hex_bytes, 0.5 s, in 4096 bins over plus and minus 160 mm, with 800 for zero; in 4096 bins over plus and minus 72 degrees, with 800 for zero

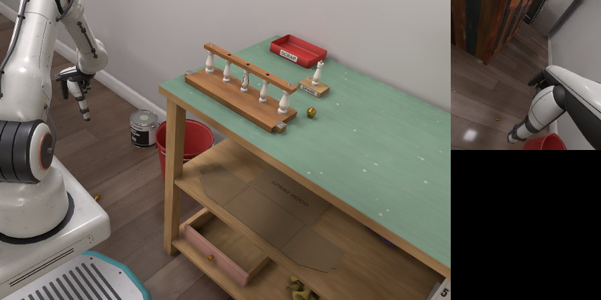R -454 884 1245, 0 100 -1, -67 0 74, 99, tips 21 -15 175, 21 149 176, 9 62 105, -14 57 94, -30 55 85. Camera 1462, 7 64 77, 99 -11 0

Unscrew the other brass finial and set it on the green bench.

7FF802A49800800800461800800800800800800800800800800800800800800800
